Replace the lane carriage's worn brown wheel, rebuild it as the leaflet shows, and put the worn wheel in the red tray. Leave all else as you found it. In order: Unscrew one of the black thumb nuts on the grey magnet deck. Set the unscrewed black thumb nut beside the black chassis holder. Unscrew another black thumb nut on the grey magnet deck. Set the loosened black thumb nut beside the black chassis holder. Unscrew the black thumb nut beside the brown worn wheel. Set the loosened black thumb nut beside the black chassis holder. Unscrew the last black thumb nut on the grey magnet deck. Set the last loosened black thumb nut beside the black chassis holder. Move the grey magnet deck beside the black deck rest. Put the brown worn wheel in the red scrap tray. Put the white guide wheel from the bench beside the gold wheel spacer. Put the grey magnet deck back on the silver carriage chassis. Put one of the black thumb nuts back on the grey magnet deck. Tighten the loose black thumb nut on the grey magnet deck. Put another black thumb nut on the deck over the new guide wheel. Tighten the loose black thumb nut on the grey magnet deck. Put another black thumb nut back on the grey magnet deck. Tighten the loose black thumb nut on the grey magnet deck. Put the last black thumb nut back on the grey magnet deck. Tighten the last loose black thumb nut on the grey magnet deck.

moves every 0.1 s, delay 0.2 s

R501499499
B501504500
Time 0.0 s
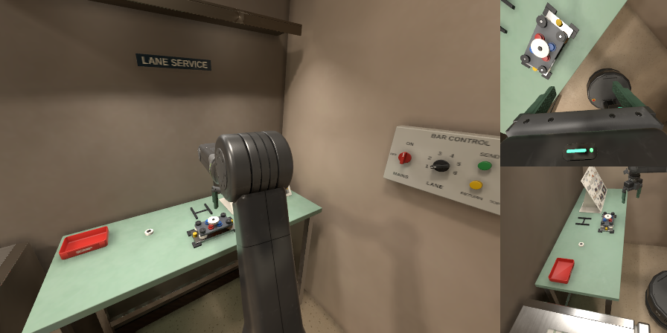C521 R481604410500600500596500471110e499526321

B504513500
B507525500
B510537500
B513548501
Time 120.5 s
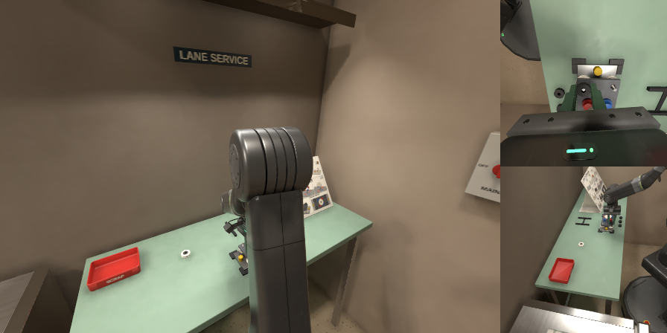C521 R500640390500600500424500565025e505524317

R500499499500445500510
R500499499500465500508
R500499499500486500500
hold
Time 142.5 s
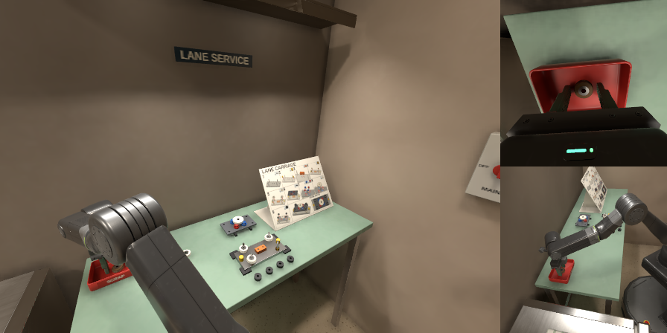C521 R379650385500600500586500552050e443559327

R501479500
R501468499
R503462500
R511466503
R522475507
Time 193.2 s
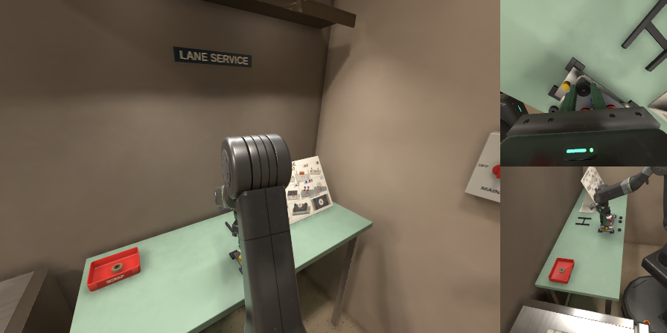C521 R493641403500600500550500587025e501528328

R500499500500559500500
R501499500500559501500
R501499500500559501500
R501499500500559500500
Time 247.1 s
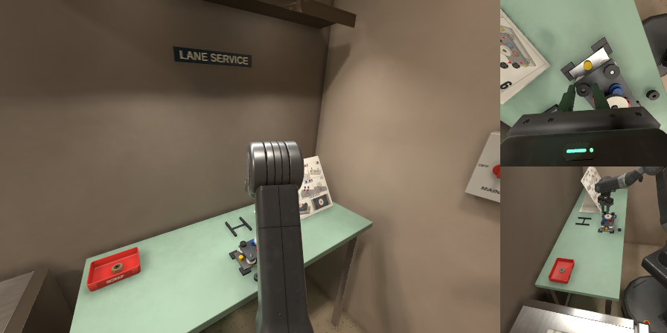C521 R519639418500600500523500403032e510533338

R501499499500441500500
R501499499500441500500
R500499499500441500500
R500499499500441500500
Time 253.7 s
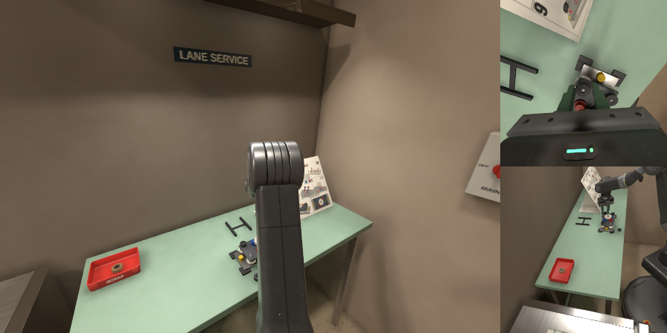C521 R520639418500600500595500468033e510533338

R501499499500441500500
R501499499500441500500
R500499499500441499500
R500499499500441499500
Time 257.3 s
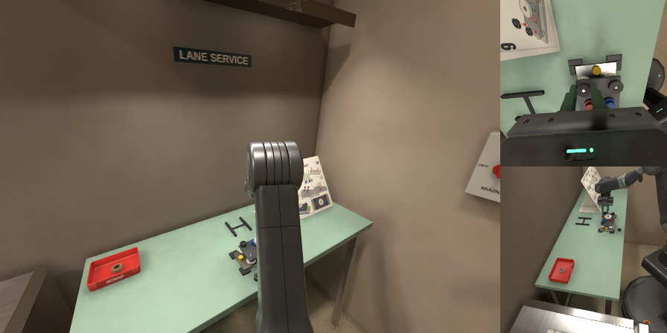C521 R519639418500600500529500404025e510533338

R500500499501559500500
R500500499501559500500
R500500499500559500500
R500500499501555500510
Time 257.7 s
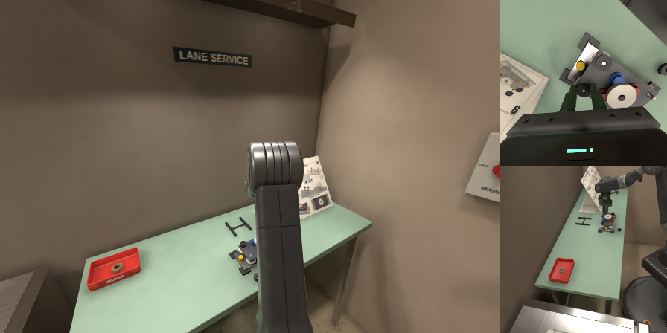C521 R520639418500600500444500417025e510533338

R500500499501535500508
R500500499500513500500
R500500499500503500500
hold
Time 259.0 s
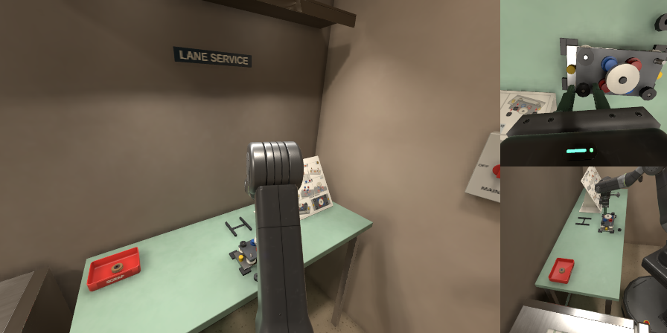C521 R519639418500600500439500421033e510533338

R500499499500441500500
R500499499500441500500
R500499499500441500500
R501499499500441500500
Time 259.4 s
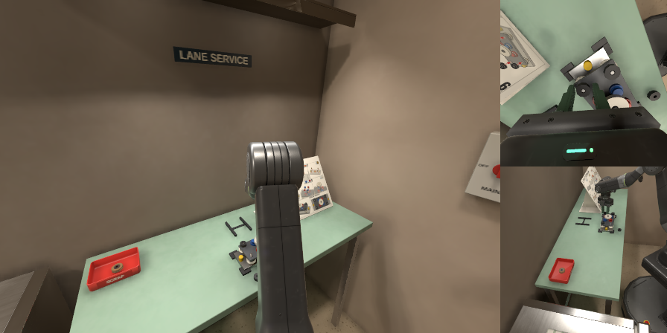C521 R519639417500600500523500403033e510533338

R501500499500441500500
R500500499500441500500
R500499499500441500500
R500499499500441500500
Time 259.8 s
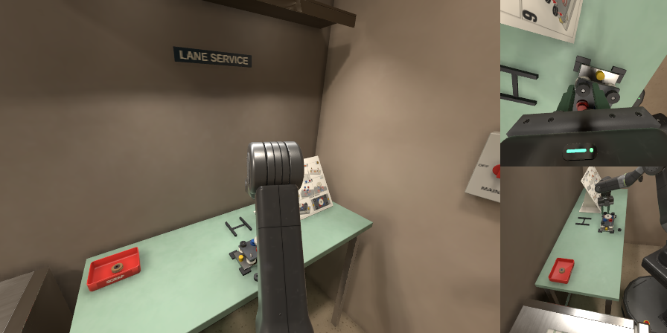C521 R519639418500600500590500457033e510533338

R500499499500442500500
R500499499501442499500
R500499499501441499500
R500499499500441500500
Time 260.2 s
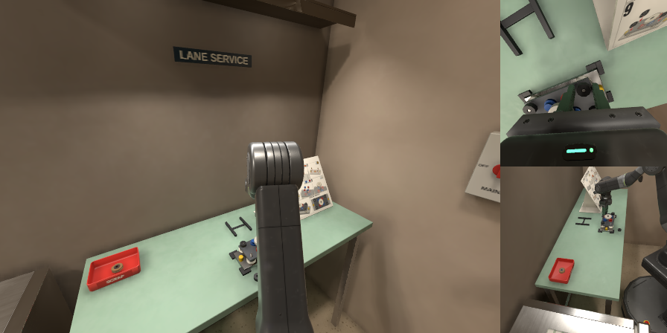C521 R519639418500600500590500543033e510533338

R501500500500441500467
R501500499500441500500
R500499498500445499500
R500499499500467500500
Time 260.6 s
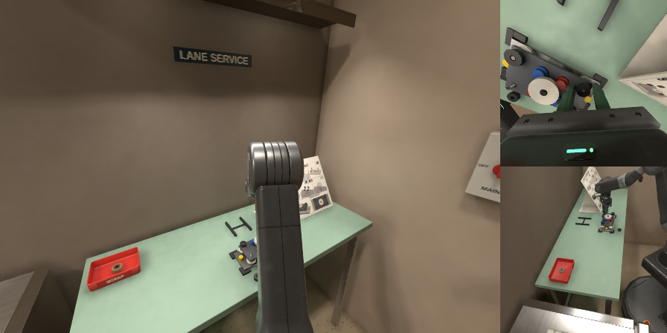C521 R519639418500600500522500597033e510533338

R500499499500494500500
R501499499500524500500
R501499499500548500500
R501499499500558500500
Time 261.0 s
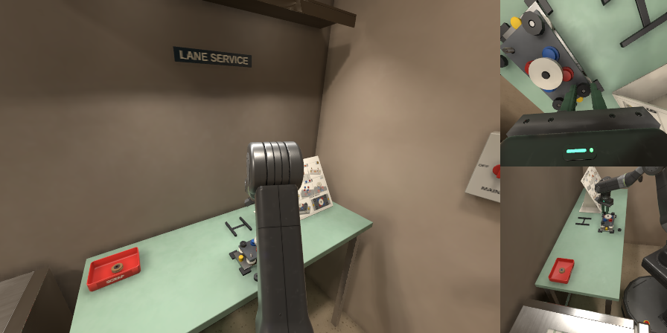C521 R519639418500600500509500600025e510533338

R501499499500559500500
R501499499500559500500
R501499498500559500500
R500499498500559500500
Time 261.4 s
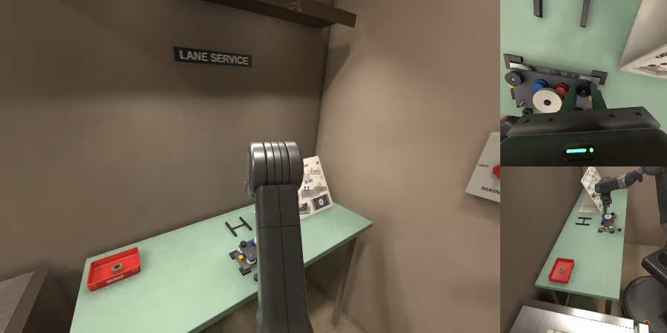C521 R519639418500600500583500556025e510533339

R500499498500559501500
R500499498501559501500
R500499498500560500500
R500499498500560501500
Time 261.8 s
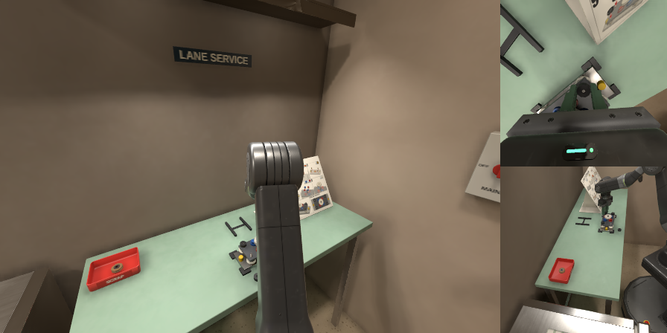C521 R519639418500600500595500470025e510533338

R500499499500559501500
R501499499500559500500
R501499499500556500500
R501499499500537500500
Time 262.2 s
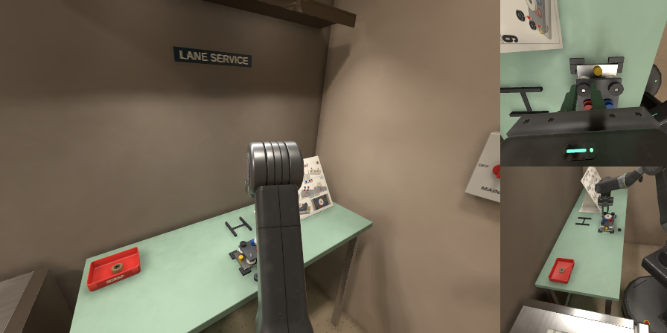C521 R519639418500600500538500407026e510533338

hold
hold
R500499499
R500499499500501500510
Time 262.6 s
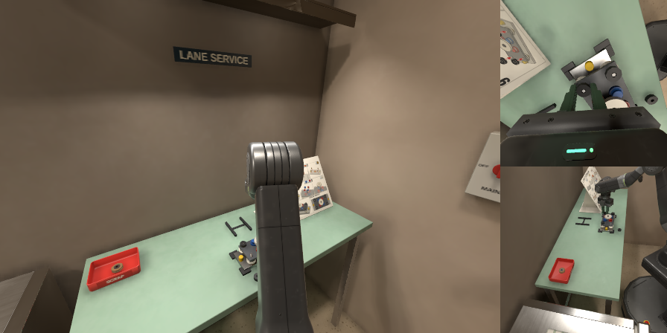C521 R520639418500600500507500400026e510533338

R500499499500501500507
hold
hold
hold
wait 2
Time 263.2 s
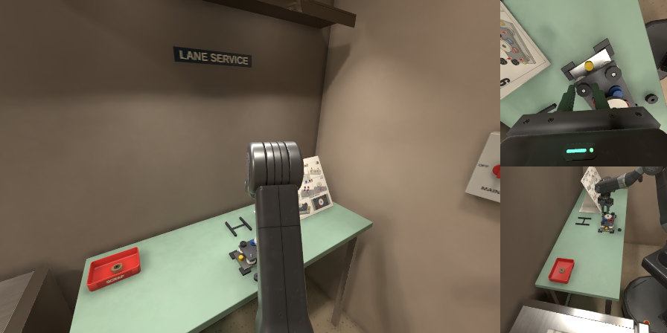C521 R519639418500600500506500400033e510533339

hold
R500490499500494500500
R500482497500486500505
R497478488501477500500
R494480477500471500500
R490487465500468500500
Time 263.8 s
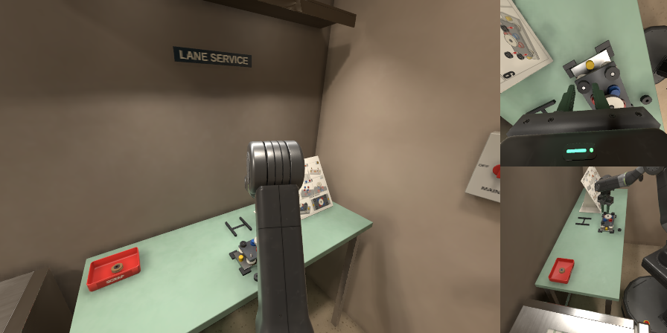C521 R519635417500600500521500402033e510530334

R487496456500468500500
R486499451500468500500
R485499451500468500500
R485499451500468500500
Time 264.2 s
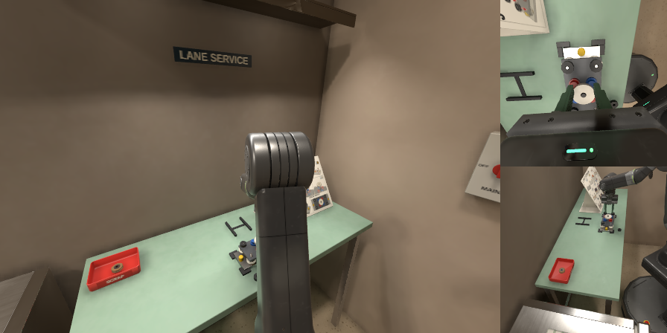C521 R514630401500600501564500423038e509523319

R486501452499468500500
R488507459499468500500
R491513469499469500500
R495517482500475500500
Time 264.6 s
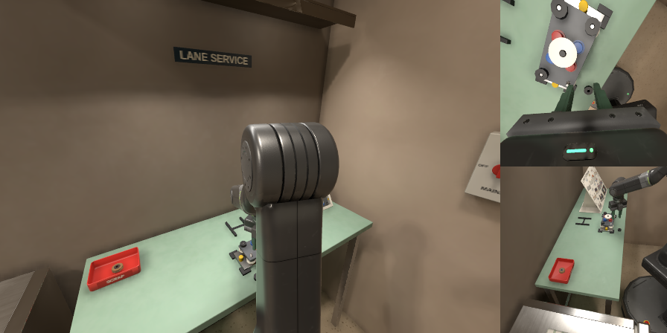C521 R508632382500600501593500463038e510520305

R498517494500483500500
R500511499499491500500
R501504500
hold
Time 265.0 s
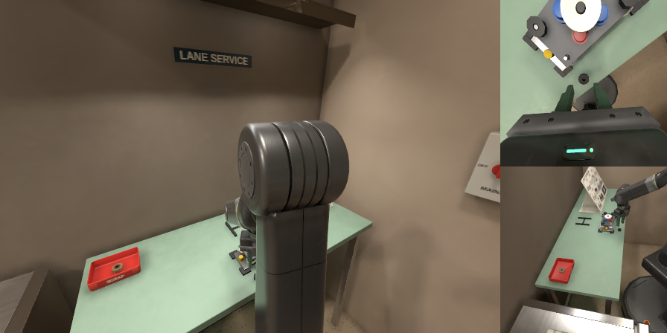C521 R505639376500600500600500495038e509520306

hold
hold
R500507499
R501514499
R501521499
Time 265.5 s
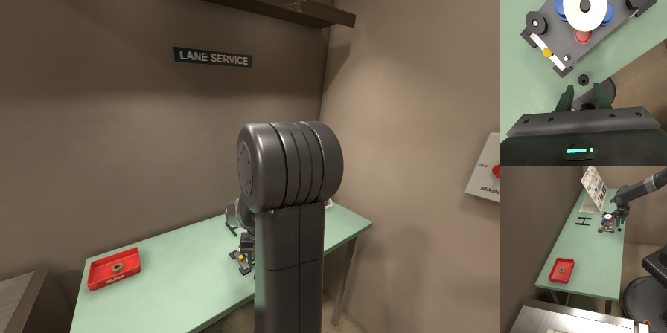C521 R506640376500600500600500496038e509520307

R501524500501500500500
R500519500
R500511499
R501504499
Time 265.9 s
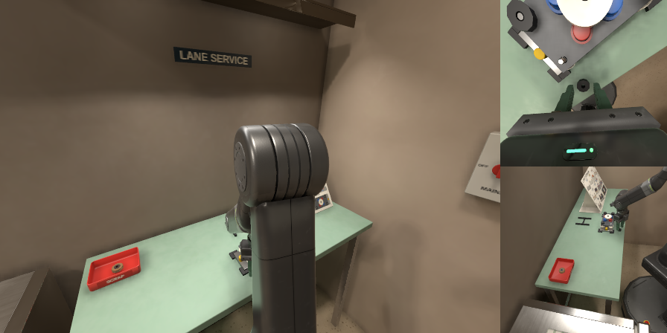C521 R506649375500600500600500496038e507522313

R501501499
hold
R500500500500500500462
hold
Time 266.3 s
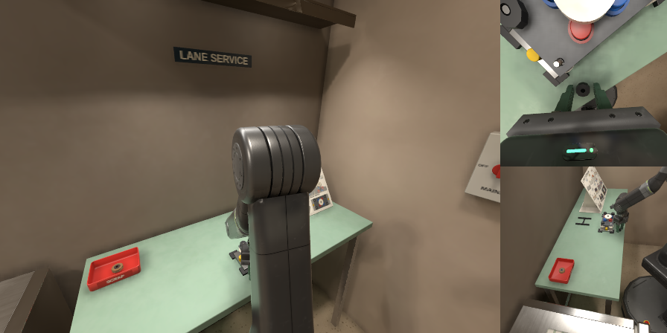C521 R506651375500600501600500496038e506523314

hold
hold
hold
hold
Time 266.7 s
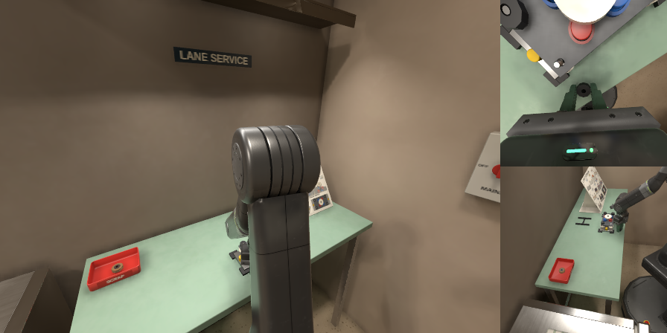C521 R506651375500600500600500496026e506523314

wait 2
R500491499500491500500
R500481499500481500500
R501471499500471500500
R501465500500464500500
R499463502500460500500
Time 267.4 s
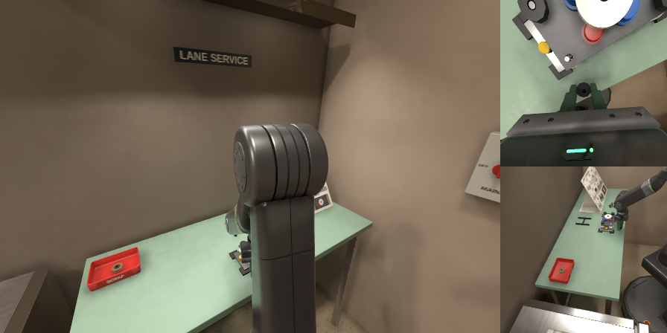C521 R506644375500600501597500523026e508521308

R497466507500459500500
R493476520500459499500
R488487532500461499500
R488495532499468500500
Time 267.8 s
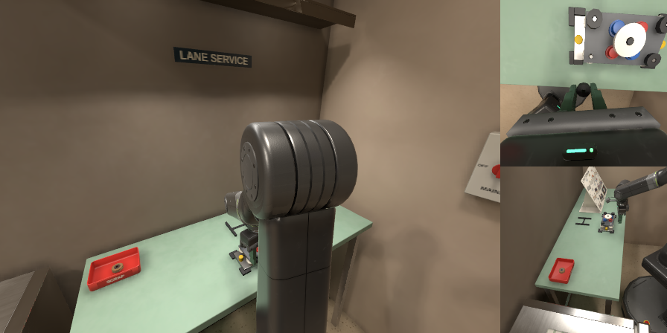C521 R504630380500600501567499575026e510520303

R491497524500477500500
R496498512501488500500
R499499503
hold
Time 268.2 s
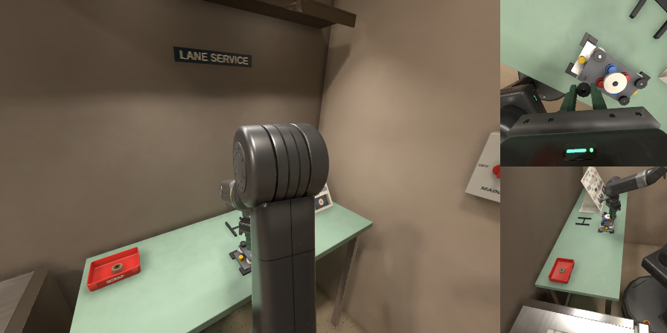C521 R500628390500600500536500593026e507522311

hold
hold
R500503499500489500500
R500509500500476500500
R501514500500463500500
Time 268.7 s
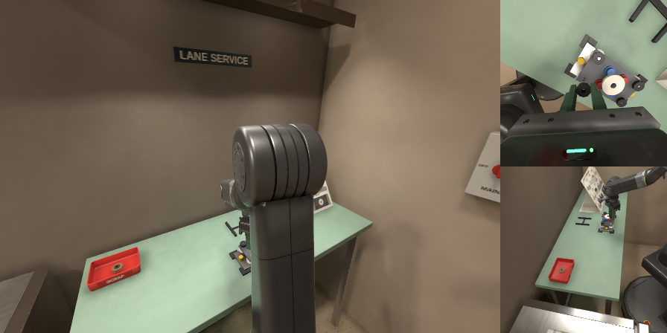C521 R500629390500600500530500596026e507522311

R501517500500453500500
R501514499500448500500
R501509499500447500500
R501505500501447500500
